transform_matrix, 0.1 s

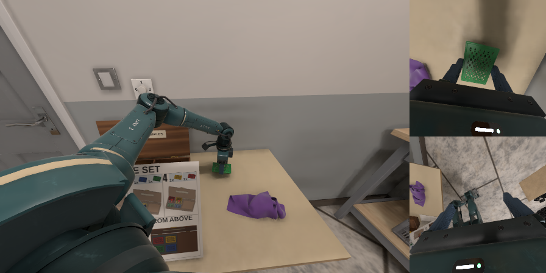R 332 -401 415, 0 0 -100, -34 -94 0, 110. L 532 310 44, 1 -1 -100, 85 52 0, 64. Base. Head 40 33. Camera 98 57 547, 64 54 -55, 64 -77 0
right matrix: 0.940 -0.341 -0.002 0.332 -0.340 -0.940 0.005 -0.401 -0.004 -0.004 -1.000 0.415; gripper: 0.110
left matrix: -0.519 0.855 0.007 0.532 0.855 0.519 -0.005 0.310 -0.008 0.003 -1.000 0.044; gripper: 0.064
base: 0.000 0.000 0.000
head: 0.699 0.577

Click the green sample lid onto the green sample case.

right matrix: 0.940 -0.340 -0.004 0.332 -0.340 -0.940 0.003 -0.401 -0.005 -0.002 -1.000 0.415
left matrix: -0.489 0.872 0.007 0.510 0.872 0.489 -0.005 0.327 -0.008 0.003 -1.000 0.074; gripper: 0.056
head: 0.696 0.576
